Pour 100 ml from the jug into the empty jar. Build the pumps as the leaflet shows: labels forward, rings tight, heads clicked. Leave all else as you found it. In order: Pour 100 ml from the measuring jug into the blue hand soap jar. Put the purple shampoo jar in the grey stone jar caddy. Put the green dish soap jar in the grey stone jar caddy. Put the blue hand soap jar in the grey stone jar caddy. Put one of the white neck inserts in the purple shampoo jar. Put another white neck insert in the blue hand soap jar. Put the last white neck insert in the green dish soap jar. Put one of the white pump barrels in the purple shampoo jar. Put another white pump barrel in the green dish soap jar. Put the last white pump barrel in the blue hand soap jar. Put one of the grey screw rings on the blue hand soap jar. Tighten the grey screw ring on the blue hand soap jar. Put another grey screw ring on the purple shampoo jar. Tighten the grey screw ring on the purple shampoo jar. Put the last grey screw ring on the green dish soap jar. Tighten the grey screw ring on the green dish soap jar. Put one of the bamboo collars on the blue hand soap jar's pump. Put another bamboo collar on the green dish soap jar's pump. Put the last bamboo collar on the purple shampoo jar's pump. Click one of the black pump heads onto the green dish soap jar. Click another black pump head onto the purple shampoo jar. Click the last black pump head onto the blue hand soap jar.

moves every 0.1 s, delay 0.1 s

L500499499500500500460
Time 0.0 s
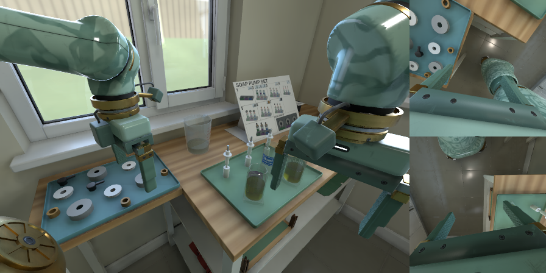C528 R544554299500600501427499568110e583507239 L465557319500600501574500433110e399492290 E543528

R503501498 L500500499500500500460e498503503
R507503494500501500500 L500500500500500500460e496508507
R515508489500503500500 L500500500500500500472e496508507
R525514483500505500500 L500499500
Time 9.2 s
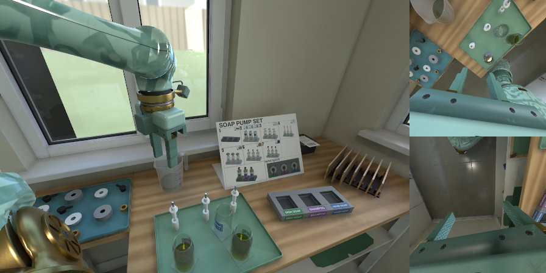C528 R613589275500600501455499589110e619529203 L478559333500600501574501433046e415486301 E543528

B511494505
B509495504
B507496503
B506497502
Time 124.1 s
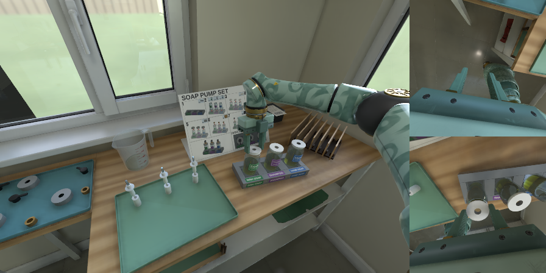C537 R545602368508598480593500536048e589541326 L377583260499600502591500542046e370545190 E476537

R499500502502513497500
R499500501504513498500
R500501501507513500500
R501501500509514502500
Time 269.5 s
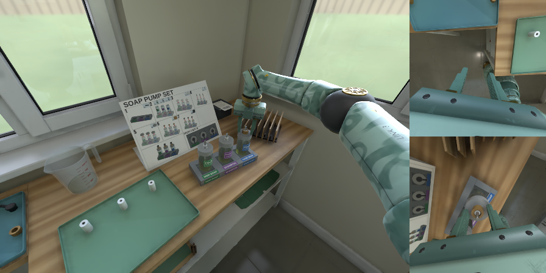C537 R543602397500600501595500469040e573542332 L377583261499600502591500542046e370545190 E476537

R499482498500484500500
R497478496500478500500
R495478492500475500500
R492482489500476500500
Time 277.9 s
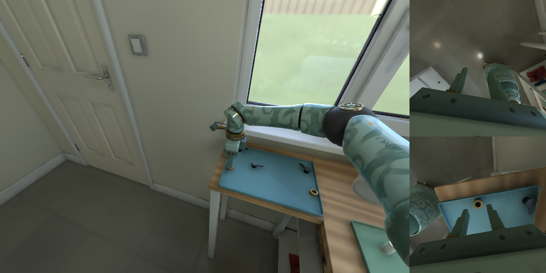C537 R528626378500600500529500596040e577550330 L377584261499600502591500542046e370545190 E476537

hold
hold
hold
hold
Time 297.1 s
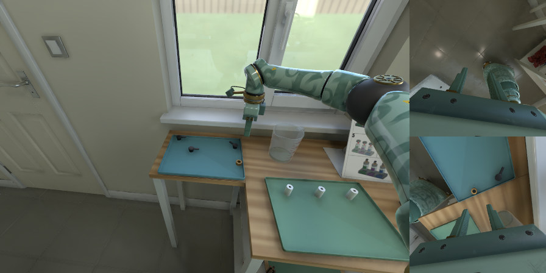C537 R542596388500600500527500596040e583536329 L377584261499600502591500542046e370545190 E476537

hold
hold
hold
R496502497500499500500
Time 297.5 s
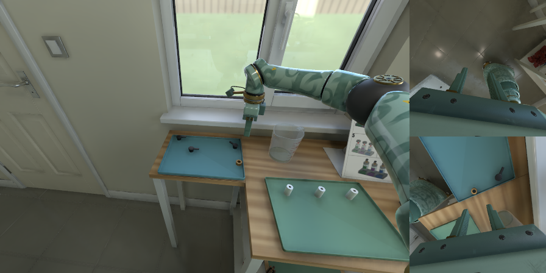C537 R542596388500600500527500596040e583536329 L377583261499600502591500542046e370545190 E476537

R493507494500498500500
R492514493500497500500
R494522495500496500500
R496535497500495500500
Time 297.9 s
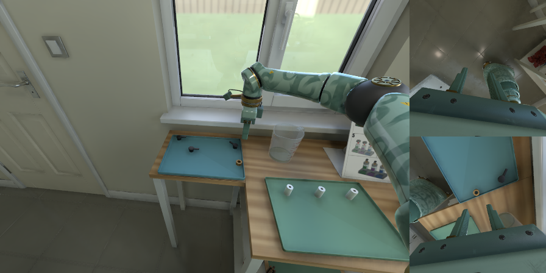C537 R540599386500600500525500597040e583537329 L377584261499600502591500542046e370545190 E476537

R498546498500494500500
R499547499501494500500
R500541499501496501500
R500530499
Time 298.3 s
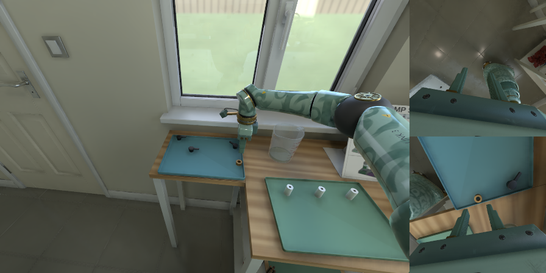C537 R538617385501600500516500599040e581546329 L377584261499600502591500542046e370545190 E476537

R500519499500499500500
R500508500
hold
hold
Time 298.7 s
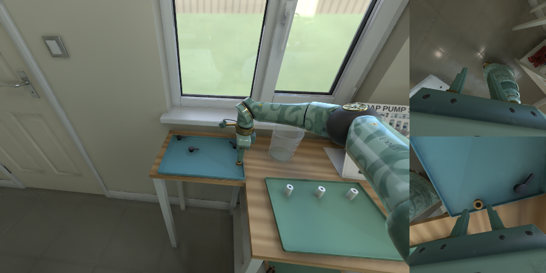C537 R538626385500600500514500599040e579550330 L377583261499600502591500542046e370545190 E476537

hold
hold
hold
hold
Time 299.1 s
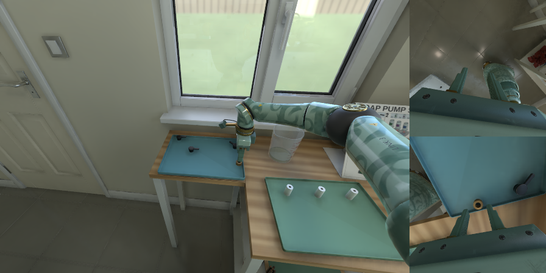C537 R538626385500600500514500599040e579550330 L377583261499600502591500542046e370545190 E476537

hold
hold
hold
hold
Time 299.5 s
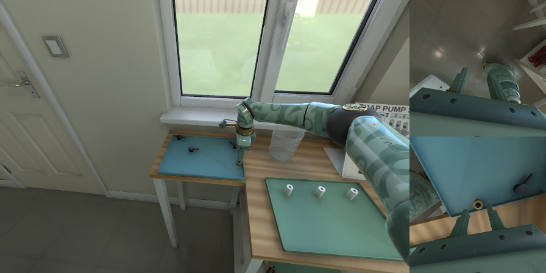C537 R538626385500600500514500599040e579550330 L377584261499600502591500542046e370545190 E476537

hold
hold
hold
hold
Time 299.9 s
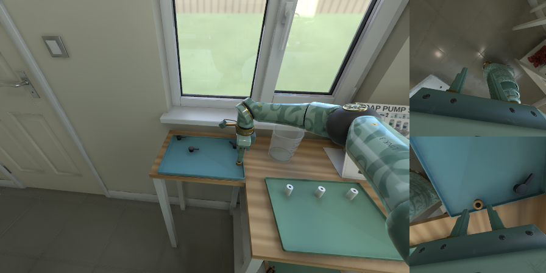C537 R538626385500600500514500599040e579550330 L377584261499600502591500542046e370545190 E476537

hold
hold
R501504500500498500500
R501510500500496500500
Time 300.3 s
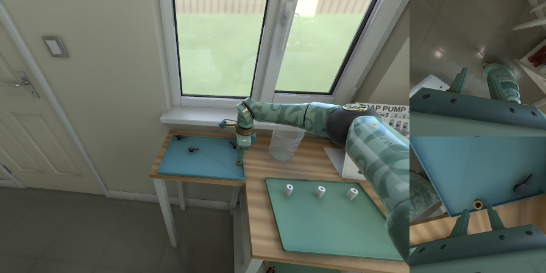C537 R538626385500600500514500599040e579550330 L377584261499600502591500542046e370545190 E476537

R500518500500496500500
R500522500501497500500
R500519499
R501512500500499500500
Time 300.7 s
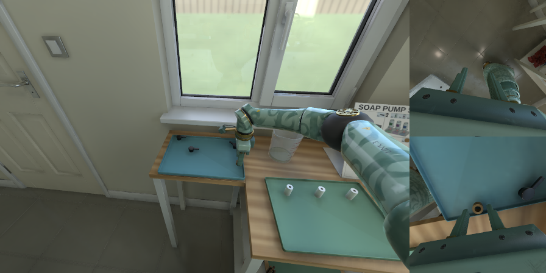C537 R539633385500600501509499600040e578554330 L377584261499600502591500542046e370545190 E476537

R500505500
R500501500
hold
hold
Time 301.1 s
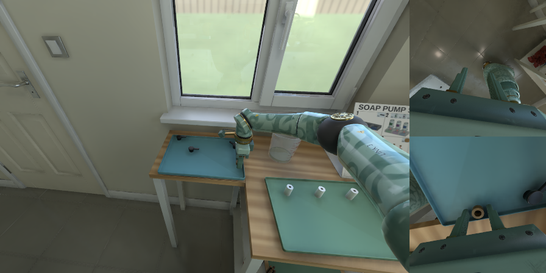C537 R538637385501600500508500600040e576556330 L377584261499600502591500542046e370545190 E476537

hold
hold
hold
R500499499500500500460
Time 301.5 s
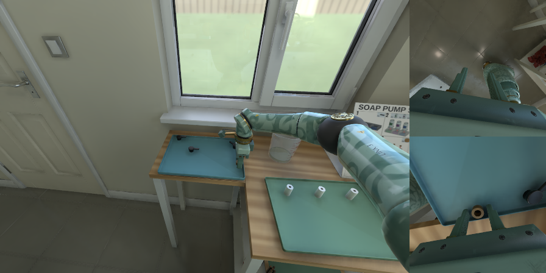C537 R539637385501600500508499600040e576556330 L377584261499600502591500542046e370545190 E476537

hold
hold
R501500500
hold
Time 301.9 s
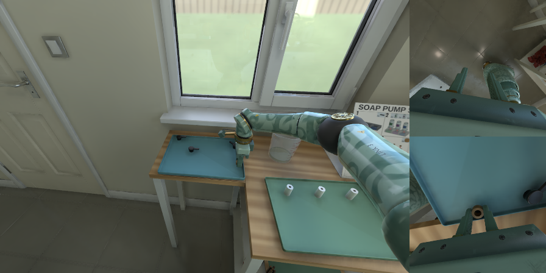C537 R539637385501600500508500600024e576556330 L377584261499600502591500542046e370545190 E476537

hold
hold
hold
hold
